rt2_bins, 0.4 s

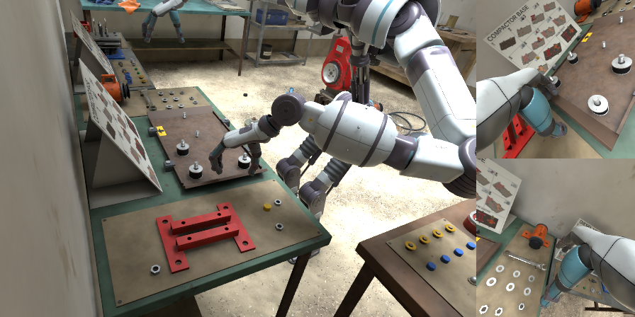R 626 -466 258, 0 0 -100, 99 -15 0, 119, tips 21 -14 152, 30 130 154, 6 130 155. L 602 227 64, 0 1 -100, -88 48 1, 76, tips 21 -10 153, 33 -106 155, 9 -106 154. Base. Camera 979 856 608, -42 -70 -57, -89 44 12

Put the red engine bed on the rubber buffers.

0 128 128 128 128 128 128 0 128 128 128 128 128 128 128 128 128 159 159 132 127 126 72 43 128 134 128 128 122 128 128 122 128 128 128 128
